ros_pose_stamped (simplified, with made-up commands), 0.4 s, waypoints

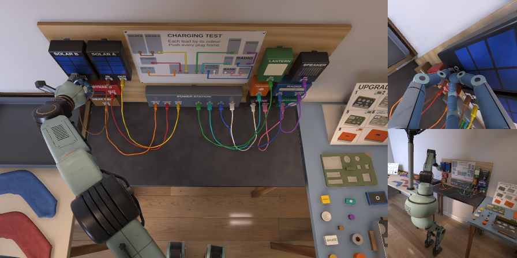R 627 459 1047, 82 8 -57, 36 -84 40, 4, tips 0 -13 146, 1 1 140, -13 7 146. Base. Camera 178 31 1877, 35 3 -94, 9 -100 1
pose: {position: {x: 0.6275, y: 0.4587, z: 1.0469}, orientation: {x: 0.845, y: 0.267, z: 0.453, w: 0.095}}
gripper: {position: 0.0036}
thumb: {thumb_x: 0.0000, thumb_y: -0.0133, thumb_z: 0.1464}
index: {index_x: 0.0014, index_y: 0.0008, index_z: 0.1403}
middle: {middle_x: -0.0126, middle_y: 0.0071, middle_z: 0.1464}
base: {forward: 0.0000, left: 0.0000, turn_left: 0.000}

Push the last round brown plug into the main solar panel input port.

pose: {position: {x: 0.6250, y: 0.4583, z: 1.0455}, orientation: {x: 0.845, y: 0.267, z: 0.453, w: 0.095}}
gripper: {position: 0.0244}
thumb: {thumb_x: 0.0000, thumb_y: -0.0208, thumb_z: 0.1463}
index: {index_x: 0.0159, index_y: 0.0095, index_z: 0.1453}
middle: {middle_x: -0.0183, middle_y: 0.0102, middle_z: 0.1464}
base: {forward: -0.0001, left: 0.0000, turn_left: 0.000}
